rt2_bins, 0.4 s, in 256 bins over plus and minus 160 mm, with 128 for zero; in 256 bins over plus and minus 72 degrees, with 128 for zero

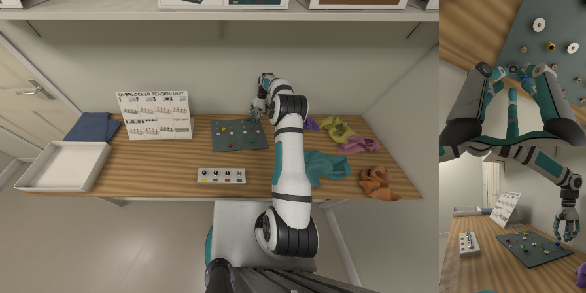R 774 -28 77, 0 0 -100, 33 94 0, 35, tips 0 -25 146, 24 -8 146, 15 21 146, -15 20 147, -24 -8 146. Camera 15 190 782, 56 3 -83, 5 -100 0

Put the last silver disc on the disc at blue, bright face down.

0 128 129 98 128 128 128 199 128 128 128 128 128 128 128 128 128 128 128 128 128 128 128
